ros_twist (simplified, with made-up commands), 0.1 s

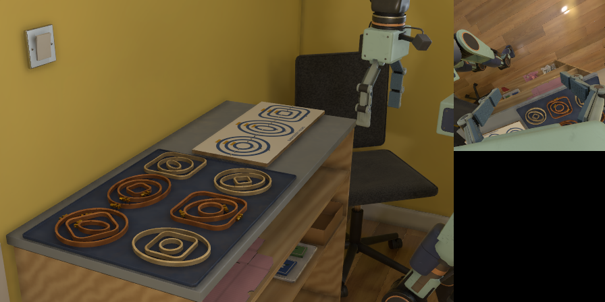R 142 408 285, 0 0 -100, 0 100 0, 138. Base. Camera -330 1544 693, 56 -74 -38, -80 -60 0

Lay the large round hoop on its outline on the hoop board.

twist: {linear: {x: 0.000, y: 0.000, z: 0.000}, angular: {x: 0.00, y: 0.00, z: 0.00}}
gripper: {position: 0.138}
cmd_vel: {linear: {x: 0.024, y: 0.073}, angular: {z: 0.05}}
